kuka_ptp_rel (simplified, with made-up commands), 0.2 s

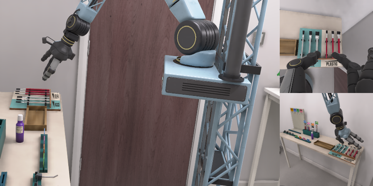R joints 41 39 22 119 -159 3 -154, 712 -210 842, 49 1 -87, 25 -96 13, 36, tips 0 -31 176, 30 125 157, 0 28 178, -30 124 157. Torso joints 477. Camera 203 1550 1310, 3 -96 -28, -99 -7 11

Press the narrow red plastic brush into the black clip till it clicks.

END
